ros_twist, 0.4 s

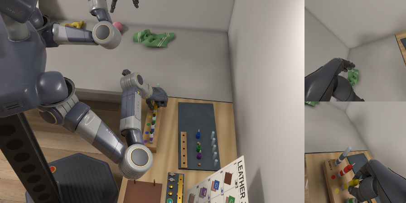R 461 -123 112, 0 0 -100, 99 15 0, 4, tips 17 33 124, 16 60 125, 7 44 73, -10 41 65, -22 40 58. L 478 263 381, 0 0 -100, -100 0 0, 96, tips 15 12 123, 21 -106 124, 4 -106 125, -13 -107 122, -28 -104 102. Base. Camera 97 -908 1041, 28 63 -72, 91 -40 0

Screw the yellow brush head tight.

right_twist: {linear: {x: 0.000, y: 0.000, z: 0.000}, angular: {x: 0.00, y: 0.00, z: 0.00}}
right_gripper: {position: 0.011}
right_thumb: {thumb_x: -0.023, thumb_y: -0.025, thumb_z: 0.006}
right_index: {index_x: 0.013, index_y: 0.023, index_z: 0.005}
right_middle: {middle_x: 0.000, middle_y: 0.000, middle_z: 0.000}
right_ring: {ring_x: 0.000, ring_y: 0.000, ring_z: 0.000}
right_little: {little_x: 0.000, little_y: 0.000, little_z: 0.000}
left_twist: {linear: {x: 0.000, y: 0.000, z: 0.000}, angular: {x: 0.00, y: 0.00, z: 0.00}}
left_gripper: {position: 0.096}
left_thumb: {thumb_x: 0.000, thumb_y: 0.000, thumb_z: 0.000}
left_index: {index_x: 0.000, index_y: 0.000, index_z: 0.000}
left_middle: {middle_x: 0.000, middle_y: 0.000, middle_z: 0.000}
left_ring: {ring_x: 0.000, ring_y: 0.000, ring_z: 0.000}
left_little: {little_x: 0.000, little_y: 0.000, little_z: 0.000}
cmd_vel: {linear: {x: 0.000, y: 0.000}, angular: {z: 0.000}}
